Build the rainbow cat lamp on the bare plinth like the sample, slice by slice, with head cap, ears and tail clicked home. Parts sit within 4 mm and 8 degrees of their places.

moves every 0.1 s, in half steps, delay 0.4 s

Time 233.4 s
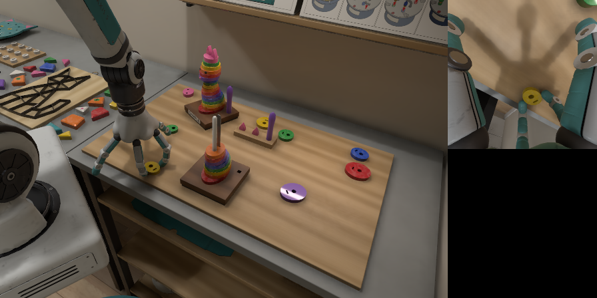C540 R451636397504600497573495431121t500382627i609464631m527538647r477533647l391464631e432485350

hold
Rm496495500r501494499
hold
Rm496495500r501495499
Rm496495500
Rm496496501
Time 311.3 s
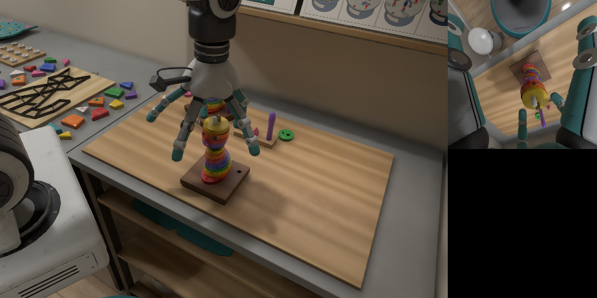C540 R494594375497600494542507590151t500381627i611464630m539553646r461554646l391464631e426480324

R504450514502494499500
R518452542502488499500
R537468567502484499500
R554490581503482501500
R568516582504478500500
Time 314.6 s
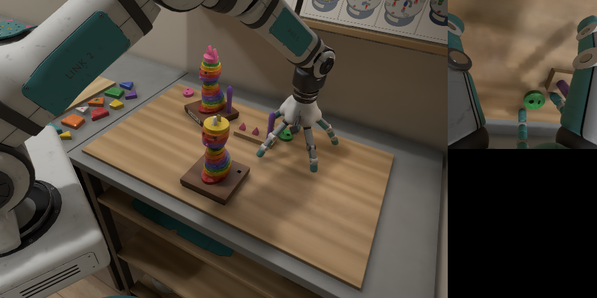C540 R550636419499600505474495596150t500381627i611464630m539553646r461553646l391464631e481519364

Rm493490500r507490500
Rm493490499r507491499
Rm493491499r507491499
Rm493491499r507491499
Rm494493499
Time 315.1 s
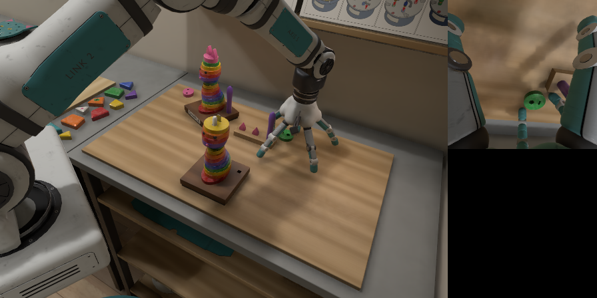C540 R550636419499600505474495596143t500381627i611464630m535548646r465548646l391464631e481520364

Rm494494500r506495501
Rm493496500r506497501
Rm492498501r507499502
Rm490500501r509499501
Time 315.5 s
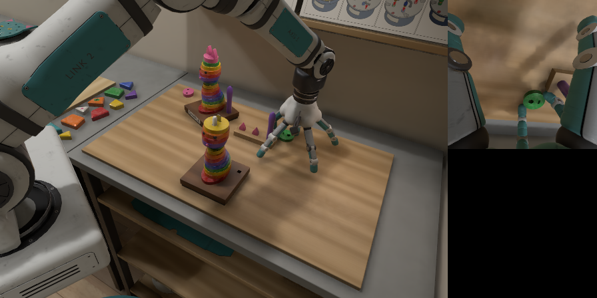C540 R550636419498600505474495596128t500381627i611464630m530539646r471539646l391464631e481520364

Rr511499500
R499500498
R497486499498502501500
R497466497498504501500
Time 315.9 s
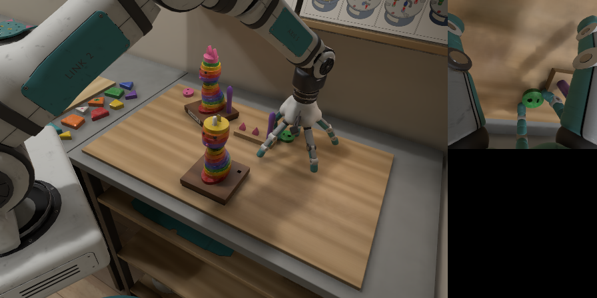C540 R550636419499600505474495596125t500381627i611464630m529536647r471537647l391464631e481519364

R496440495500512500500
R493424494502520499500
R485412491500530500500
R479408487500536500500
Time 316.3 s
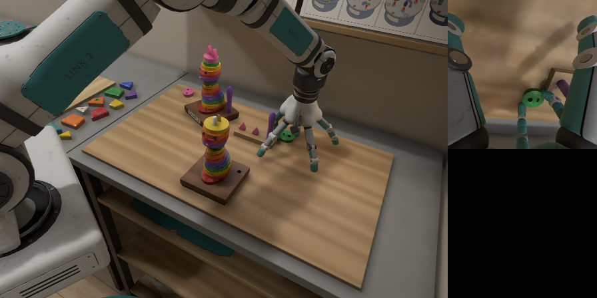C540 R550635419498600505474495597125t500381627i611464630m529537648r472537648l391464631e481519364

R468408481502540499500
R459414476503544501500
R451422471501546502500
R445432467501546502500
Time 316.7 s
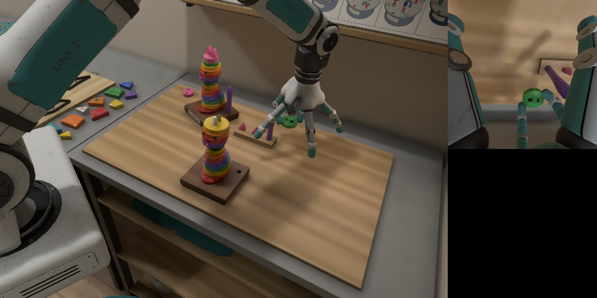C540 R549620418500600505489495599125t500381627i611464630m529537648r472538648l391464631e476511361

R440438462502548499500
R438440461502548499500
R435442460500548500500
R435446460501548502500
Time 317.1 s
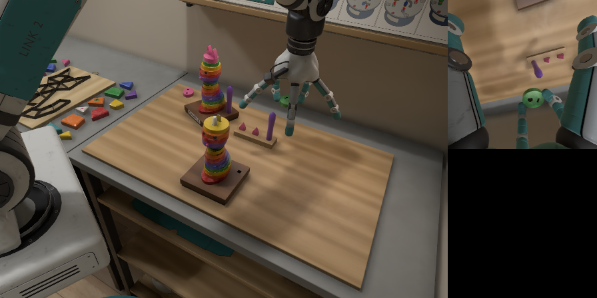C540 R540602414502600506521493597125t500381627i611464630m529537648r472538648l391464631e465498353

R436448458501548502500
R435448456500548500500
R430452454500546500500
R425460452500544500500
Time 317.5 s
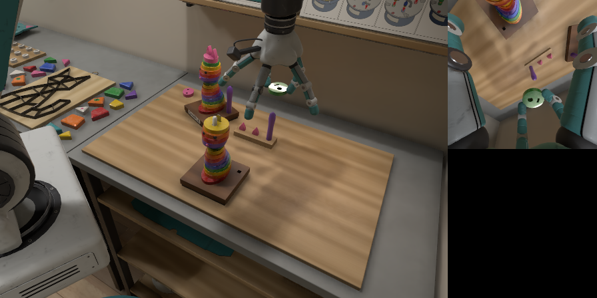C540 R527589406505600506555492583125t500381627i611464630m529537648r472538648l391464631e450488343

R424476450500540500500
R424492450500536500500
R432506453500530500500
R445512458500522500500
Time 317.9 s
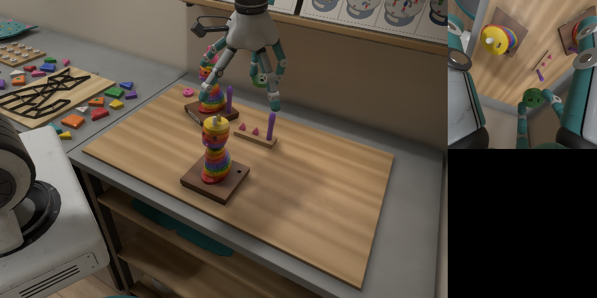C540 R512578397507600505581491558125t500381627i611464630m529537648r472538648l391464631e434482332

R458514468500514500500
R471514478500508500500
R484510487
hold
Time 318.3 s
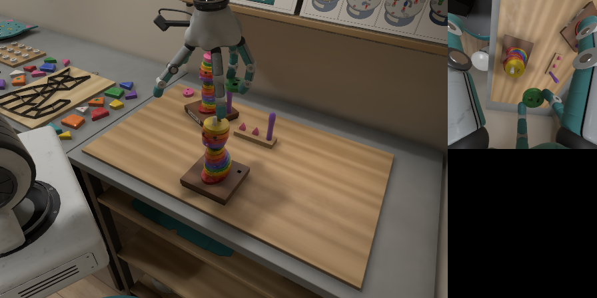C540 R496576387509599503593490534126t500381627i611464630m529537648r472538648l391464631e420480319

hold
hold
R497510497499504507500
R494520496498508512500
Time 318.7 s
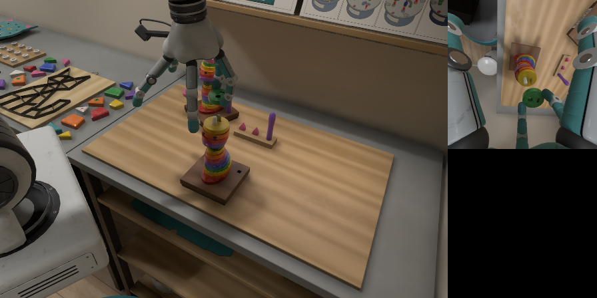C540 R489579382510599503596489527126t500381627i611464630m529537648r472538648l391464631e415481314

R496526495498506510500
R498524496
R499522498
R501518497
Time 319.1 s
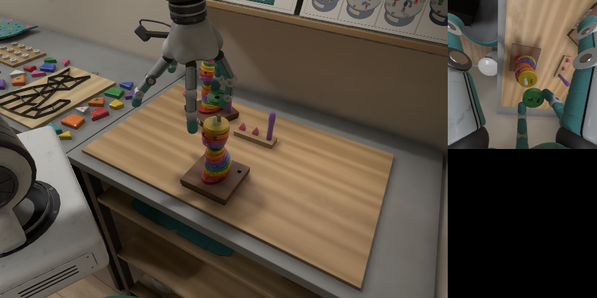C540 R489580382508600502596492526126t500381627i611464630m529537648r472538648l391464631e415480315

R501516497
R501514497
R499514498
R499516498
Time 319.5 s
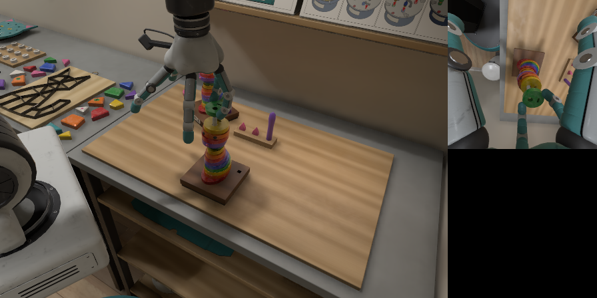C540 R488585382504600501597496524126t500381627i611464630m529537648r472538648l391464631e418480318

R501516497
R501514497
R501508497502500499500
R499502498
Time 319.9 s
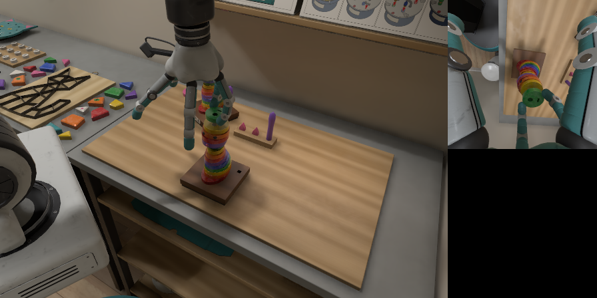C540 R488589382504600501597496524125t500381627i611464630m529537648r472538648l391464631e420480319

hold
hold
Rm506508500r494508500l497500498
Rm507510501r493510501
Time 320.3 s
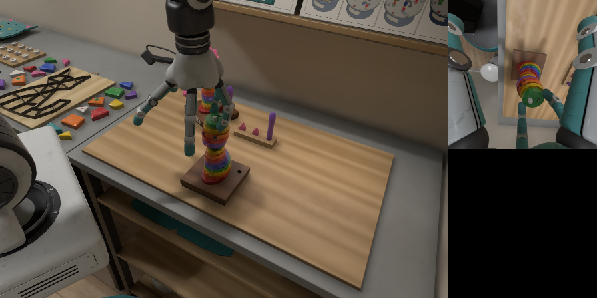C540 R488592382504600501597496524125t500381627i611464630m529537648r472537648l391464631e421480320

Rm507510501r493510501
Rm506508499r494508499
Rm502504498r498503498
Rm500502498
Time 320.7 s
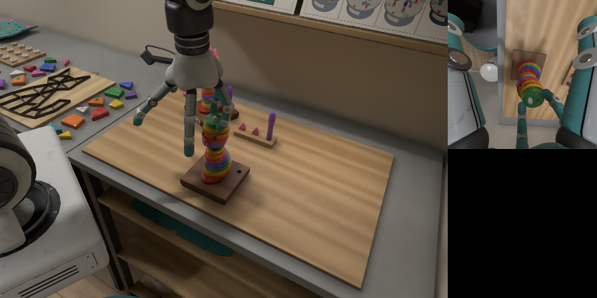C540 R488592382504600501597496524127t500381627i611464630m530538649r471538649l391464631e420480320

Rm498500498r501499498
hold
hold
hold
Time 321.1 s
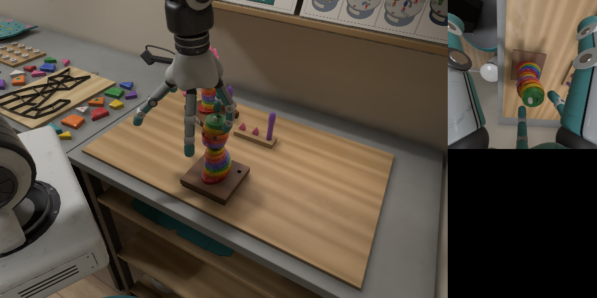C540 R488592382504600501597496524144t500381627i611464630m537548648r464549648l389464630e420480320

R488482497
R471464497
R457462507
R451470523
R446490558
R442508588
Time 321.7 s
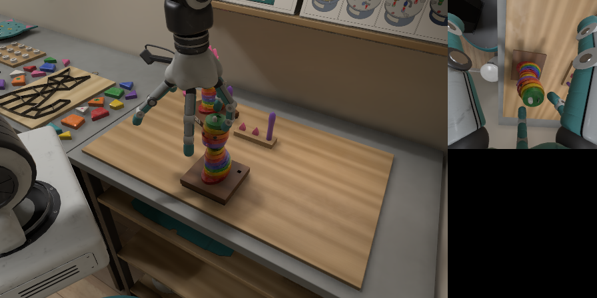C540 R487591382504600501597496524142t500381627i611464630m535548646r465547647l389464630e419480319

R447528605501498502500
R453540609501496502500
R461550608502492499500
R469556607502486499500
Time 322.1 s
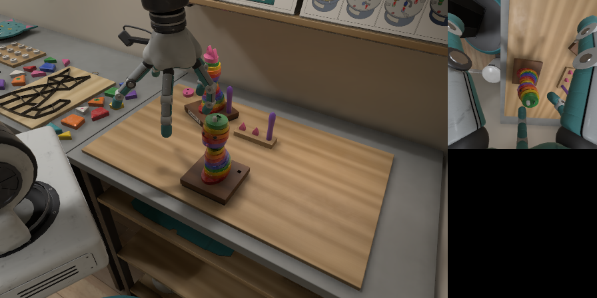C540 R476585388505600501597495524142t500381627i611464630m535548646r465547647l389464630e417480314

R475562604502484499500
R478566603504482498500
R480566602504482498500
R484568600504480498500
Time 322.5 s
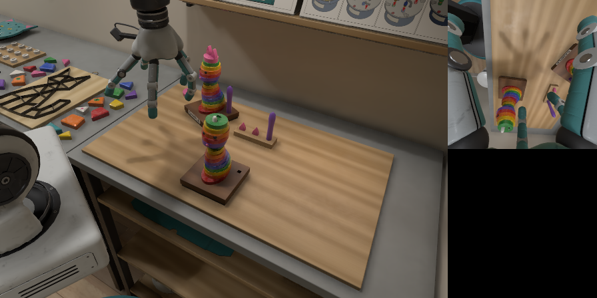C540 R466593411505600501596495527142t500381627i611464630m535548646r465547647l389464630e426481330

R486570599504480498500
R490570598504482498500
R492566595504484498500
R495562589504484498500
